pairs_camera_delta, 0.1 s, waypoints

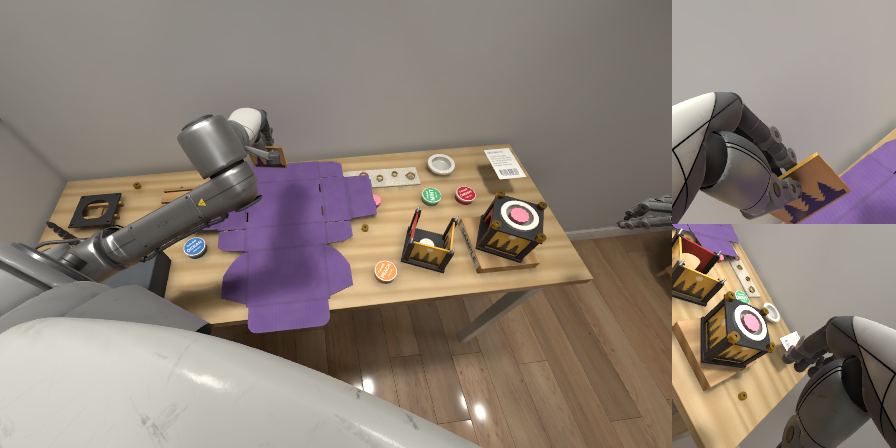R 557 40 533, 16 37 91, -53 -75 40, 104, tips 9 -10 133, 25 112 135, 7 113 135, -11 113 131. L -158 -167 693, 3 27 96, -6 96 -26, 0, tips 17 -43 134, 26 -58 136, 6 -58 135, -11 -47 60. Base. Head 24 56. Camera 1511, 0 -56 -83

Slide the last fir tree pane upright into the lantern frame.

R: position x=-1 y=+0 z=+0 rotation rx=-0.1 ry=-0.1 rz=+0.4 index index_x=+0 index_y=+0 index_z=+0 ring ring_x=+0 ring_y=+0 ring_z=+0 | L: position x=+29 y=+3 z=-8 rotation rx=-0.1 ry=-2.0 rz=-0.3 thumb thumb_x=-1 thumb_y=-16 thumb_z=-6 index index_x=-2 index_y=+8 index_z=-4 middle middle_x=+0 middle_y=+7 middle_z=-3 ring ring_x=+0 ring_y=+0 ring_z=+0 | base forward=+0 left=+0 turn_left=+0.0 | head pan=-0.1 tilt=+0.0
